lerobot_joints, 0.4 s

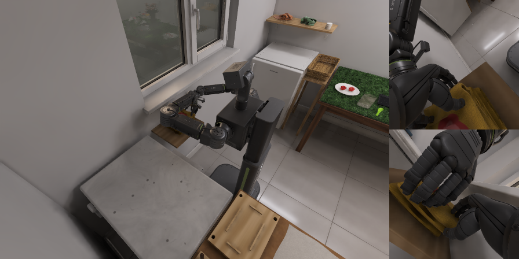R joints 59 48 -69 94 -49 35 100, 544 -65 864, 28 53 -80, 4 83 56, 35, tips 13 16 105, 18 63 105, 3 63 105, -11 63 102, -23 65 92. L joints 97 14 -101 102 82 -62 4, 447 -62 864, 15 34 -93, -13 94 32, 36, tips 13 -15 104, 18 -64 105, 4 -64 105, -10 -64 102, -23 -66 92. Torso joints 622. Base. Camera -248 799 1843, 43 -54 -72, -80 -60 -3
{"right_j1.pos": 59.1, "right_j2.pos": 47.6, "right_j3.pos": -69.5, "right_j4.pos": 94.0, "right_j5.pos": -49.4, "right_j6.pos": 35.4, "right_j7.pos": 100.4, "right_grip.pos": 43, "right_thumb_x.pos": 12.7, "right_thumb_y.pos": 15.6, "right_thumb_z.pos": 104.5, "right_index_x.pos": 17.7, "right_index_y.pos": 63.0, "right_index_z.pos": 105.2, "right_middle_x.pos": 3.0, "right_middle_y.pos": 62.6, "right_middle_z.pos": 105.4, "right_ring_x.pos": -10.7, "right_ring_y.pos": 63.2, "right_ring_z.pos": 101.7, "right_little_x.pos": -23.4, "right_little_y.pos": 64.6, "right_little_z.pos": 91.7, "left_j1.pos": 96.7, "left_j2.pos": 14.1, "left_j3.pos": -100.9, "left_j4.pos": 102.3, "left_j5.pos": 82.2, "left_j6.pos": -62.0, "left_j7.pos": 3.9, "left_grip.pos": 45, "left_thumb_x.pos": 12.9, "left_thumb_y.pos": -15.0, "left_thumb_z.pos": 104.2, "left_index_x.pos": 17.8, "left_index_y.pos": -63.9, "left_index_z.pos": 105.1, "left_middle_x.pos": 3.7, "left_middle_y.pos": -63.7, "left_middle_z.pos": 105.1, "left_ring_x.pos": -10.4, "left_ring_y.pos": -64.1, "left_ring_z.pos": 102.3, "left_little_x.pos": -23.3, "left_little_y.pos": -65.9, "left_little_z.pos": 91.8, "t1.pos": 622.5, "forward.pos": 0.0, "left.pos": 0.0, "turn_left.pos": 0.0}

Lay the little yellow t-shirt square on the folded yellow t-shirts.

{"right_j1.pos": 60.2, "right_j2.pos": 49.0, "right_j3.pos": -70.2, "right_j4.pos": 95.7, "right_j5.pos": -49.5, "right_j6.pos": 35.7, "right_j7.pos": 102.8, "right_grip.pos": 70, "right_thumb_x.pos": 12.6, "right_thumb_y.pos": 3.7, "right_thumb_z.pos": 104.5, "right_index_x.pos": 17.7, "right_index_y.pos": 74.9, "right_index_z.pos": 105.2, "right_middle_x.pos": 3.0, "right_middle_y.pos": 74.7, "right_middle_z.pos": 105.4, "right_ring_x.pos": -10.8, "right_ring_y.pos": 75.2, "right_ring_z.pos": 101.7, "right_little_x.pos": -22.9, "right_little_y.pos": 75.2, "right_little_z.pos": 91.3, "left_j1.pos": 97.3, "left_j2.pos": 14.2, "left_j3.pos": -99.9, "left_j4.pos": 103.2, "left_j5.pos": 83.1, "left_j6.pos": -62.5, "left_j7.pos": 4.7, "left_grip.pos": 73, "left_thumb_x.pos": 13.0, "left_thumb_y.pos": -3.0, "left_thumb_z.pos": 104.2, "left_index_x.pos": 17.8, "left_index_y.pos": -75.5, "left_index_z.pos": 105.1, "left_middle_x.pos": 3.7, "left_middle_y.pos": -75.7, "left_middle_z.pos": 105.1, "left_ring_x.pos": -10.4, "left_ring_y.pos": -76.1, "left_ring_z.pos": 102.3, "left_little_x.pos": -22.3, "left_little_y.pos": -74.6, "left_little_z.pos": 91.9, "t1.pos": 622.5, "forward.pos": 0.0, "left.pos": 0.0, "turn_left.pos": 0.0}
